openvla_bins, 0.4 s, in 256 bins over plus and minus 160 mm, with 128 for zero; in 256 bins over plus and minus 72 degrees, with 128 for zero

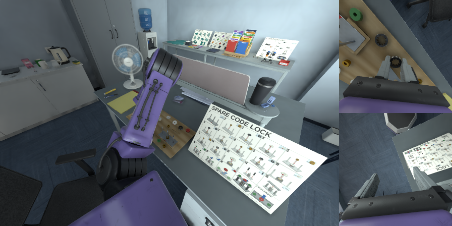R 433 117 118, 0 74 67, -56 -55 62, 94. L -153 88 781, 0 74 67, -99 -8 9, 30. Base. Head 56 42. Camera 627, 0 -74 -67

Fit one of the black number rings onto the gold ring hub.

128 128 128 128 128 128 255 167 107 81 128 130 130 0 128 128 128 128 128
